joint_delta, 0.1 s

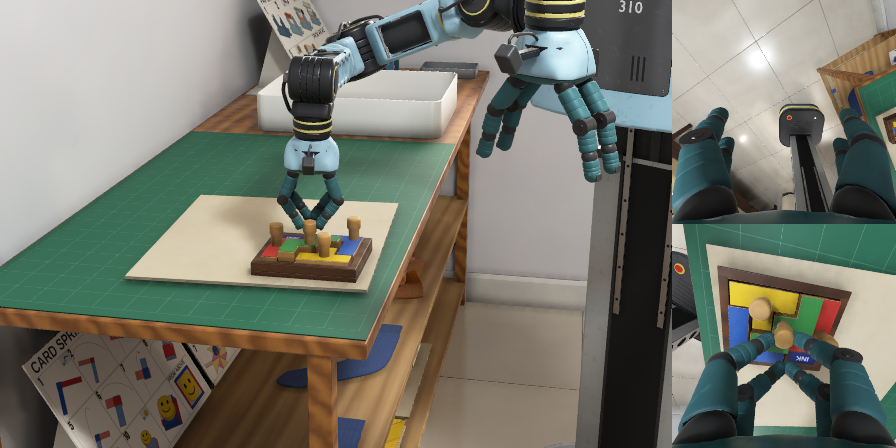R joints 13 67 -21 120 65 -97 83, 385 -346 85, -1 -7 -100, 67 -74 4, 15, tips 19 -15 130, 19 16 131, -19 6 131, -19 -4 131. L joints 114 32 -101 75 -71 97 -48, 541 173 320, 0 0 -100, 0 -100 0, 112, tips 19 66 131, 19 -66 131, -19 -66 131, -19 66 131. Torso joints 670. Base. Camera 1440 736 624, -67 -66 -34, -69 72 -1

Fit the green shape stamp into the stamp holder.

R494498496495492510497485t500515494i500475488m500479487r500522487 B500500500
